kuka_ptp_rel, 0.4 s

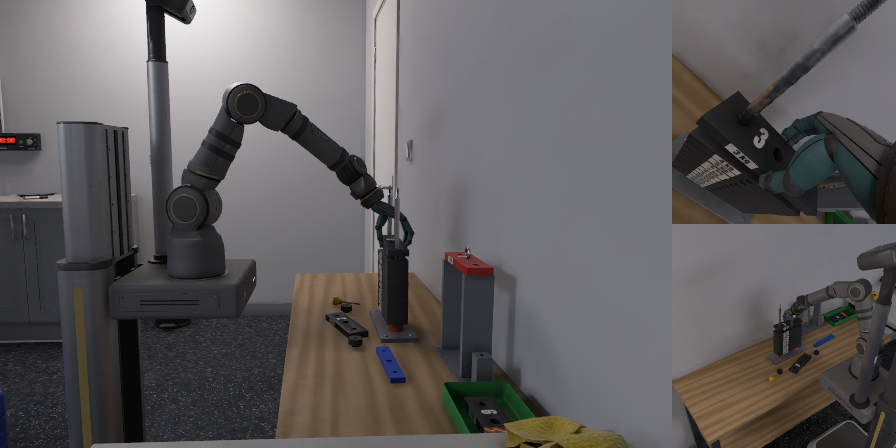R joints 10 20 30 109 -55 27 62, 537 108 223, 1 -3 -100, 100 -6 1, 43, tips 14 12 104, 20 66 105, 6 69 106. Torso joints 528. Base. Camera 351 -1188 438, 3 99 -13, 100 -3 0

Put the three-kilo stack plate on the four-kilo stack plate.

PTP_REL {A1 -1.30, A2 0.88, A3 -1.38, A4 0.44, A5 -2.37, A6 -0.89, A7 2.57}
GRIP(48.6)
SET_thumb({thumb_x -0.2, thumb_y -31.0, thumb_z 8.1})
SET_index({index_x 1.6, index_y 15.4, index_z 2.7})
SET_middle({middle_x -0.2, middle_y 18.8, middle_z 4.3})
